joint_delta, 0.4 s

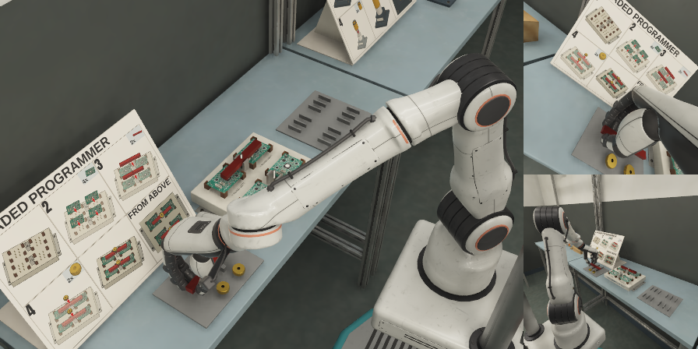R joints -50 9 110 -58 54 67, 504 371 50, 1 0 -100, 100 -10 1, 13, tips 21 49 177, 34 82 178, 8 83 178, -14 59 81, -31 59 73. Torso joints 396. Base. Camera 20 961 1121, 34 -61 -71, -88 -48 0

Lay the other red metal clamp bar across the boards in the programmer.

R543424550521496438488t502516495i499492498m500493497r500503498l500501500 B500500500
